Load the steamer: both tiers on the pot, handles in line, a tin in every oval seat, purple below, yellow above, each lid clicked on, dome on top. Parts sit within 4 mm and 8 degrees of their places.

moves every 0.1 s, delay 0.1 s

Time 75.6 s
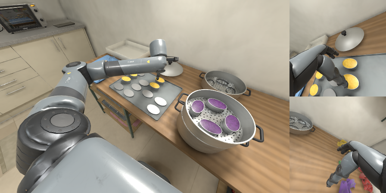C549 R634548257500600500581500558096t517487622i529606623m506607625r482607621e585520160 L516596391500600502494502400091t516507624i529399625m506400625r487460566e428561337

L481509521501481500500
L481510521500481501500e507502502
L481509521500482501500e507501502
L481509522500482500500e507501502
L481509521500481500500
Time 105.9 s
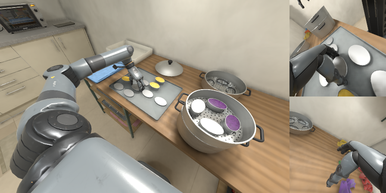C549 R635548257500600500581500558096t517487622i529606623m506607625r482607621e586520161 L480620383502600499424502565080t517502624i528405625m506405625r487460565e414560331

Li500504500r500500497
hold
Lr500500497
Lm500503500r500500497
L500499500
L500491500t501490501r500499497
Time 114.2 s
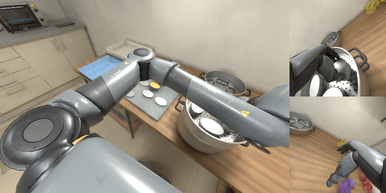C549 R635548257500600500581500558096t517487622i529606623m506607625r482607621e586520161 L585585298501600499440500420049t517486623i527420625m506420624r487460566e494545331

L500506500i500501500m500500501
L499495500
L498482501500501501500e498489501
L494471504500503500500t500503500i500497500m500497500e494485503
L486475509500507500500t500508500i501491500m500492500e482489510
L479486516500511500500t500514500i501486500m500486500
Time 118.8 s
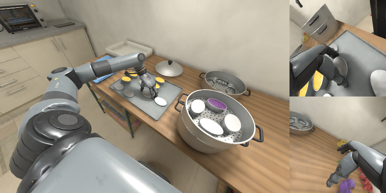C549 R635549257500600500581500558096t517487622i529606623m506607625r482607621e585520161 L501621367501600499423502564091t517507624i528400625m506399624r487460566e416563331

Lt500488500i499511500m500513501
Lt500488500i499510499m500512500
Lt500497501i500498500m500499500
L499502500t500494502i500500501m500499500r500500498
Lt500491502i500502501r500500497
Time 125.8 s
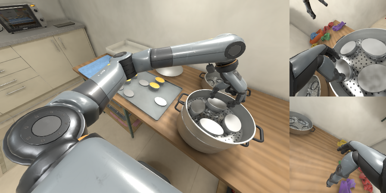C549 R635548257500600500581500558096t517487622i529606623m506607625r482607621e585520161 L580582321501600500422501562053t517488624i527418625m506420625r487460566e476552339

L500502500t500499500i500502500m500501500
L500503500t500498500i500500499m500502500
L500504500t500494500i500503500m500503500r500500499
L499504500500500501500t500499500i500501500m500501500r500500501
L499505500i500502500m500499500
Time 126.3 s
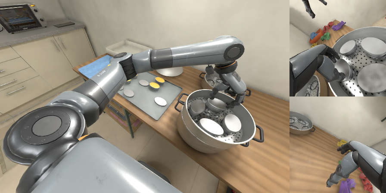C549 R635548257500600500581500558096t517487622i529606623m506607625r482607621e585520160 L580584321500600500422500562046t517484624i527420625m506423624r487460566e476552339

L500507500r500500501
L500509500501500500500
L500511500501500501500m500498500
L500514501
L500516501500500502500e500501500
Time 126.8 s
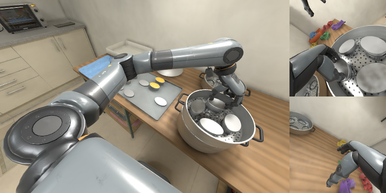C549 R635548257500600500581500558096t517487622i529606623m506607625r482607621e586520161 L581586321500600501422500562048t517486623i526421624m506422624r487460567e477553339

L500516501i500499501
Lm500497501
Li500498501
Lm500497501
hold
L500515502i500497500m500497501
L500508502t501499500
L500499501i500497501
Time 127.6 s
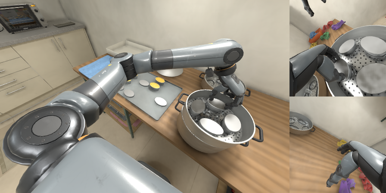C549 R635548257500600500581500558096t517487622i529606623m506607625r482607621e586520161 L581586321500600501422500562049t516487623i526422624m506421624r487460567e477552339

L500485501t501499500i500497501m500497501
L500472500
L499471499501500500500t499500500i500501500m500501500
L499479499i500502499
L500489500
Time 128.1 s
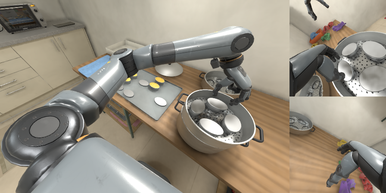C549 R635548257500600500581500558096t517487622i529606623m506607625r482607621e586520161 L580576321499600501422498562050t517486623i527419625m506419625r487460567e478547339

Lm500501499
hold
Lm500501500
hold
Lt500503501i500496502m500499501r500500501
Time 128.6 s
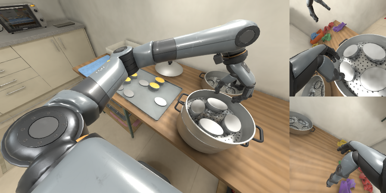C549 R635549257500600500581500558096t517487622i529606623m506607625r482607621e585520160 L580574321499600501422498562049t516486623i527420624m506420624r487460567e478547339

Lt500511501i501489502m500492501r500502513
Lt501518501i502481501m500482501r500489538
Lt501519499i502481498m500482501r497454552
Lm500484500r495436540
Lt500510497i501493497m500488498r495445517
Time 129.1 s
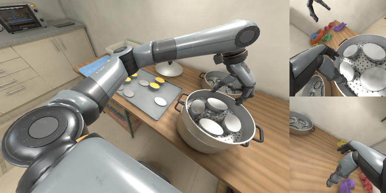C549 R635549257500600500581500558096t517487622i529606623m506607625r482607621e585520160 L580574321499600501422498562087t517505624i528400625m506403626r486438615e478547339

Lt500507498r498475501
Lr499490498
Lr499495499
B502500498
B511500489
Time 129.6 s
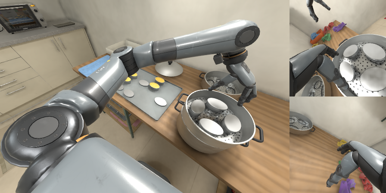C549 R635549257500600500581500558096t517487622i529606623m506607625r482607621e585520161 L580574321499600501422498562096t517513622i529398625m506393624r482395621e478547339

Lr500499500 B526499473
R503502502 B539499459
R505503503 L505503503 B544498454
B539498460
B527499473
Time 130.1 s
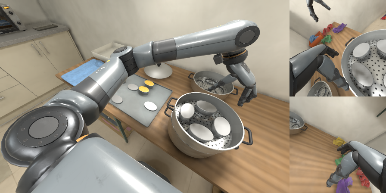C549 R635549256500600499581500558096t517487622i529606623m506607625r482607621e585520160 L580574321499600501422498562096t517513622i529398625m506393624r482393621e477547338

B511500492
R494497497 L494496497
hold
hold
hold
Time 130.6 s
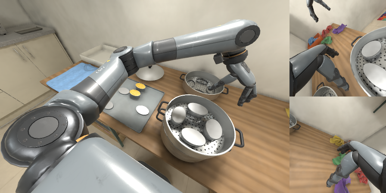C549 R635548257500600500581500558096t517487622i529606623m506607625r482607621e586520161 L580574321499600502422498562096t517513622i529398625m506393624r482393621e478547339

hold
hold
hold
hold
hold
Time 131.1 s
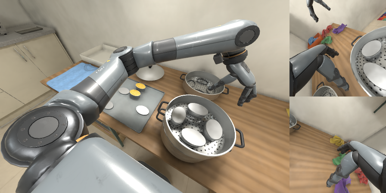C549 R634549257500600500581500558096t517487622i529606623m506607625r482607621e586520161 L580574321499600501422498562096t517513622i529398625m506393624r482393621e478547339

L498504510499497499500t500496501i500502500m500505500r500504500
L495508521498494497500t500491502i499507500m500510500r501510500
L492513533496490494500t500489501i499510499m500513500r501512500
L490517543495487492500t500488501i499507499m500513501r501512500
L489519548495485492500t500488500i499507499m500513500r501512500
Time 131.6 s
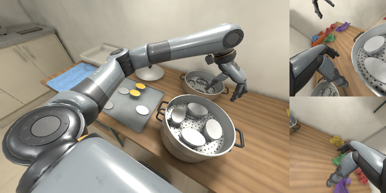C549 R634549257500600500581500558096t517487622i529606623m506607625r482607621e585520161 L578578332505600497415505552081t517503624i528408625m506404624r483404621e469553341

L489520549496485492500t500488500i499510500m500512500r501512500
L489520549497485491500t500488500i499511500m500512500r501512500
L488520549497485490500t500488500i499511500m500512500r501512500e474516500
L488520549497485491500t500489500i499511500m500511500r501512500e476514498
L488520548498485491500t500490500i500505500m500505500r500505500e482514498
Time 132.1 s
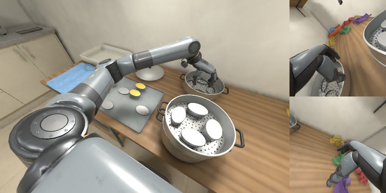C549 R634549257500600500581500558096t517487622i529606623m506607625r482607621e585520161 L572589359523597494406524526047t517486624i526422625m506423625r485422621e455562341

L489519546499485491500t500498500i499506500m500504500r500505500
L490518543499486491500t500498500i500503500
L493515534500489493500m500501500
L495510523500492495500t500494499i500504499m500502499
L497504511t500499500i500501500m500501500
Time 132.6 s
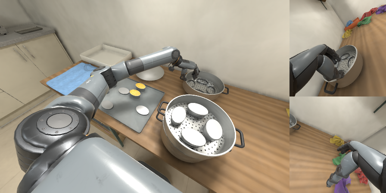C549 R634549257500600500581500558096t517487622i529606623m506607625r482607621e585520160 L568598381538593499407538502034t517480624i526429625m506428625r485429621e450569340

L499502503t500499500i500499500
Li500498500
hold
L500500499
L500506496m500499500
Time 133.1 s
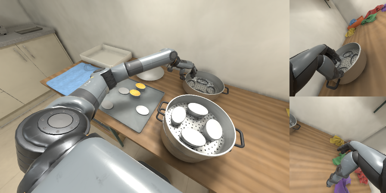C549 R634549257500600500581500558096t517487622i529606623m506607625r482607621e585520160 L567599383539592500408539500032t517478624i526429625m506429625r485429621e450569340

L499512493
L499517493
L499521496
L500522498
L500522500t500497500i500502500m500503500r500503500
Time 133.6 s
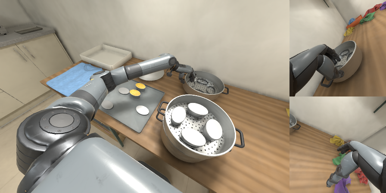C549 R634549257500600500581500558096t517487622i529606623m506607625r482607621e585520161 L567606380539592500408539500033t517478624i526429624m506429625r485429621e449573339

L500519501501499500500t500495500i500504500m500505500r500505500
L500515500t500495500m500505500r500505500e500503499
L500509499500500500500t500495500i500504500m500505500r500505500
Lt500496500i500504500m500505500r500505500
L500500500t500496500i500504500m500505500r500505500
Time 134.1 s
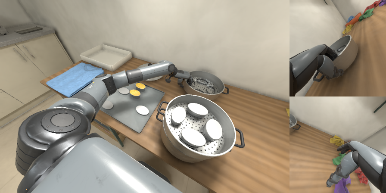C549 R634549257500600500581500558096t517487622i529606623m506607625r482607621e585520160 L567615380539592500408539500022t517472624i525433624m506435625r486435621e449576337

Lt500496500i500504500m500505500r500505500
Lt500496500i500504500m500505500r500505500
Lt500496500i500504500m500505500r500505500
Lt500496500i500504500m500505500r500505500
Lt500496500i500505500m500505500r500506500
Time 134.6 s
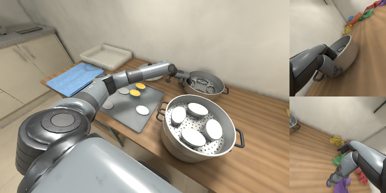C549 R634549257500600500581500558096t517487622i529606623m506607625r482607621e585520160 L567615380539592500408539500010t517467624i525439625m506441625r486442621e449576337

Lt500495500i500505500m500505500r500505500
Lt499500500i500505500m500505500
Li500505500m500503500r500500499
Lt500491498i500503499m500502499r500503499
Lt503475490i499511495m500506496r500505498
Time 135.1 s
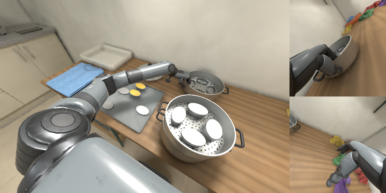C549 R634549257500600500581500558096t517487622i529606623m506607625r482607621e585520161 L567615380539592500408539500002t517466624i524446625m506448625r487446622e449576337

Lt506461480i499518490m500510494r500506497
Lt507459476i498521488m500512493r501508496
Lt506460477
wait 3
L500498501
hold
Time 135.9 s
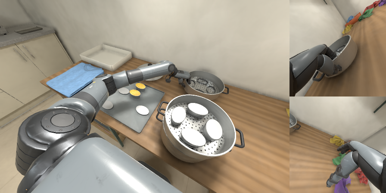C549 R634549257500600500581500558096t517487622i529606623m506607625r482607621e585520160 L567616380538592500408538500000t516461623i524447624m506449624r487446621e450576337

L500498500
hold
hold
L499489499
L499478498
L499469491500501499500
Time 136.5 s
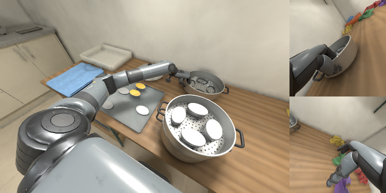C549 R634549257500600500581500558096t517487622i529606623m506607625r482607621e585520160 L567614380538592500408538500000t516461623i524447624m506449624r487446621e449575337

L499463483500502498500
L498461476501503498500
L497464472500504498500
L498466471500504498500e488488502
L498466471500504498500e490487502
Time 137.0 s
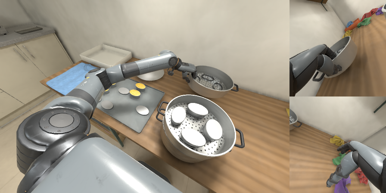C549 R634549257500600500581500558096t517487622i529606623m506607625r482607621e585520160 L566596371538592499408538504000t516461623i524446624m506449624r487446621e444569339

L498466471500504498500e491489501
L498467471500504498500e493490501
L498467470500504497500e494490501
L498468469499505497500e495490501
L498472467499505498500
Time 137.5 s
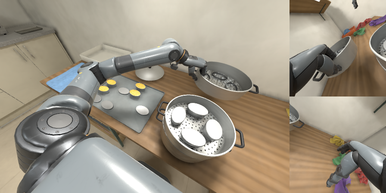C549 R634549257500600499581500558096t517487622i529606623m506607625r482607621e585520160 L565579355539592496409539510000t516461623i524446624m506449624r487446621e440562340

L498476464500505498500
L497482461500505498500
L497486459500506497500
L497490459499506497500
L498492460499505497500t507462478i498522489m500512493
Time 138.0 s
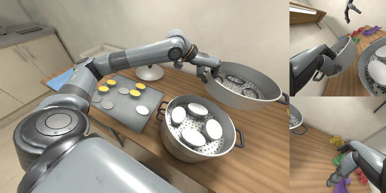C549 R634549257500600500581500558096t517487622i529606623m506607625r482607621e585520160 L564567332540591492411541520000t516461623i524446624m506449624r487446621e438558340

L498494468499504498500
L498495477500504498500
L499497488
hold
L499499500499500498500
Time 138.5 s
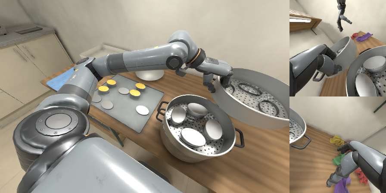C549 R634549257500600500581500558096t517487622i529606623m506607625r482607621e585520160 L564565319540591489413542525000t517461623i524447624m506449624r487446621e439558341

hold
L499498500499500497500 B499500501
B492500508
B479500521
R497498498 B464499537
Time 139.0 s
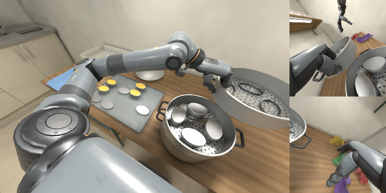C549 R634549257500600499581501558096t517487622i529606623m506607625r482607621e585520160 L564565319541590488413543525000t517461623i524446624m506449624r487446621e438559340

L495496496 B453498550
R495497497 B446497557
B443497558
B444497556
B451497549
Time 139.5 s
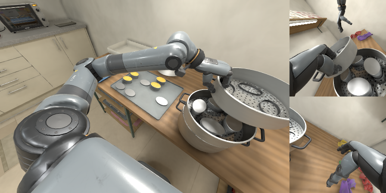C549 R634549257500600499581500558096t517487622i529606623m506607625r482607621e586520161 L564565319541590488413543525000t517461623i524446624m506449624r487446621e439559340

B461498538
R501500501 B474499523
B489499508
R504502501 L504501502
hold
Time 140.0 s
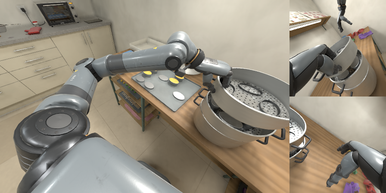C549 R634548257500600500582500558096t517487622i529606623m506607625r482607621e586520161 L564564320542590489413543525000t517461623i524446624m506449624r487446621e439559341

hold
hold
hold
hold
hold
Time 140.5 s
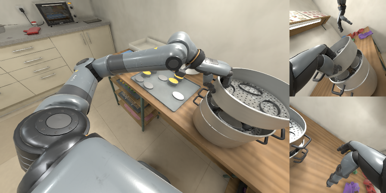C549 R635549257500600500581500558096t517487622i529606623m506607625r482607621e586520161 L564565319541590488413543525000t517461623i524446624m506449624r487446621e439559341

L500506499 B500500500
L499513497501500498500
L499517496
L500516497501500498500
L500514498
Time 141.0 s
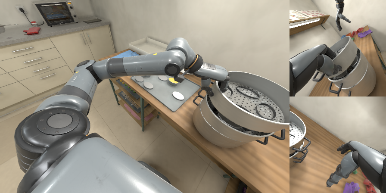C549 R635549257500600500581500558096t517487622i529606623m506607625r482607621e585520160 L564570319541590489413543525000t517461623i524446624m506449624r487446621e438561340

L500510499
L500508499
L499507500
L499503500
hold
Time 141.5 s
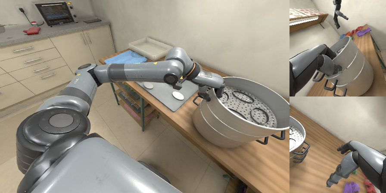C549 R635549257500600500581500558096t517487622i529606623m506607625r482607621e585520160 L564576318542590490413543525000t517461623i524446624m506449624r487446621e437564339

hold
L500499500
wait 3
L500500500500500500500t504476490i499514494m500508496r500505498
L500501500t501496499i500502499m500501499r500501500
Lt500501500i500499500m500499500r500499500
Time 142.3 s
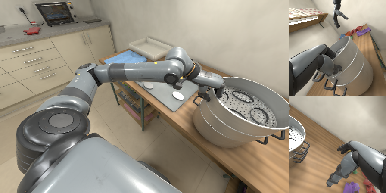C549 R635549257500600500581500558096t517487622i529606623m506607625r482607621e585520160 L564576318540591490413542525000t517461623i524446624m506449624r487446621e437564339

Lt500501500i500498500m500498500r500498500
Lt500501500i500498500m500498500r500498499
Lt500502500i500498500m500498500r500497500
Lt500507500i501493500m500490500r499492500
Lt500513500i501488500m500487500r499491500
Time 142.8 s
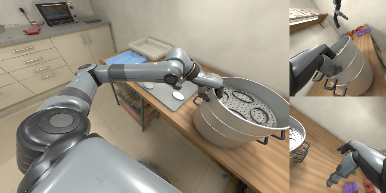C549 R635549257500600500581500558096t517487622i529606623m506607625r482607621e585520160 L564577318541591490413542525006t517465623i525442624m506444624r486442621e437564339

Lt500510500i501491500m500488500r499490500
Lt500505500
Lr500497500
hold
L500496500
L500488500
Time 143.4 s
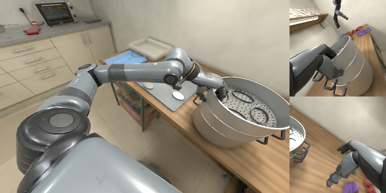C549 R635549257500600500581500558096t517487622i529606623m506607625r482607621e585520160 L564577318541590490413543525025t517474623i525433624m506432624r486432621e437564339

L500477500
L499467500
L499464500
L500470499
L500480499
